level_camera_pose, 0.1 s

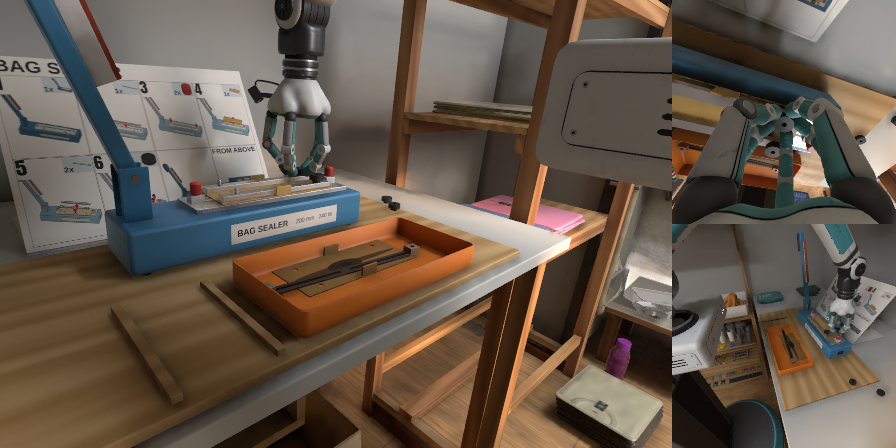R -59 153 724, 0 100 0, 100 0 9, 22, tips 0 -19 146, 18 -8 146, 15 12 146, -8 17 146, -16 -9 146. Base. Camera 264, 2 33 94, 100 -6 0
R485538431500600500600500509022t500500500i500500500m500500500r500500500l500500500 B500500500

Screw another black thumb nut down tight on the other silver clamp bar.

R485537431500600500599500510031t500494500i507500500m502507500r495505500l493499500
